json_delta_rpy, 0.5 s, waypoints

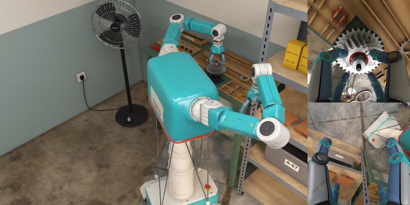R 254 -298 260, 0 0 -100, 0 100 0, 126, tips 0 -73 123, 72 0 123, 0 72 123, -72 0 123. L 375 307 134, 0 0 -100, 93 37 0, 61, tips 0 37 123, 36 0 123, 0 -37 123, -37 0 123. Base. Camera -471 -1231 1263, 20 74 -64, 95 -31 -7

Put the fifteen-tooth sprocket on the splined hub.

{"right": {"position": {"x": -0.5, "y": -0.4, "z": -0.1}, "rotation": {"roll": -0.1, "pitch": -0.1, "yaw": 0.0}, "index": {"index_x": -0.1, "index_y": 0.0, "index_z": 0.0}, "ring": {"ring_x": 0.1, "ring_y": 0.0, "ring_z": 0.0}}, "left": {"position": {"x": 82.3, "y": -37.8, "z": 20.0}, "rotation": {"roll": -0.1, "pitch": 0.3, "yaw": 0.1}, "grip": 0.52, "thumb": {"thumb_x": 0.0, "thumb_y": 2.0, "thumb_z": 0.0}, "index": {"index_x": 3.9, "index_y": 0.0, "index_z": -0.1}, "middle": {"middle_x": 0.0, "middle_y": -2.0, "middle_z": 0.0}, "ring": {"ring_x": -2.0, "ring_y": 0.0, "ring_z": 0.0}}, "base": {"forward": 0.2, "left": 0.0, "turn_left": 0.0}}
